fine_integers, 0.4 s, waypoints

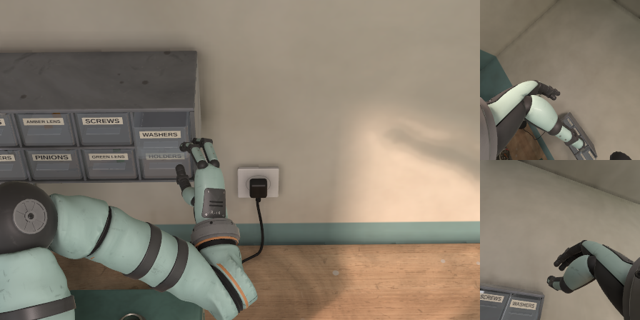R 262 -608 1459, 93 -31 -20, 3 -49 87, 21, tips 13 24 104, 18 56 105, 4 58 105. L 268 103 1578, 10 -98 16, -99 -10 3, 81, tips 13 10 103, 18 -89 104, 3 -89 105. Camera -377 -83 2245, 51 -51 -69, -71 -70 -1
26206,-60828,145923,18050,7371,12013,2107,1329,2363,10356,1769,5623,10482,353,5838,10469,26810,10293,157835,11715,-10186,13398,8060,1268,1025,10334,1784,-8896,10429,342,-8945,10527

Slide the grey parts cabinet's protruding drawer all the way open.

33097,-61896,139464,15798,7611,7768,2644,1254,1930,10422,1767,5858,10536,352,5866,10552,26859,10275,157830,11702,-10191,13399,8060,1268,1025,10334,1784,-8896,10429,342,-8945,10527
